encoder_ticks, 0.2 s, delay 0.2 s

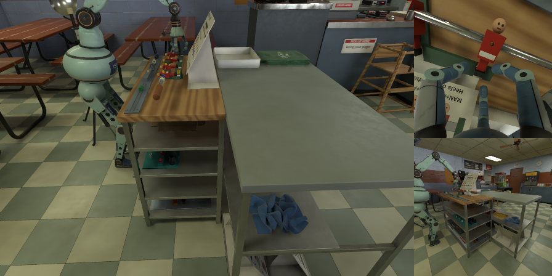R joints -1 33 96 -5 43 -75, 525 -6 928, 3 -6 -100, 18 98 -5, 51, tips 0 -37 147, 24 13 146, -30 19 146. Torso joints 288. Base. Camera 662 -1657 1332, 3 83 -56, 100 -3 0
2037,2418,3138,1988,2534,1194,51,0,-37,147,24,13,146,-30,19,146,288,0,0,2048

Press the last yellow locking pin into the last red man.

2101,2346,3240,2011,2506,1166,31,0,-26,147,18,11,147,-22,12,147,288,0,0,2048
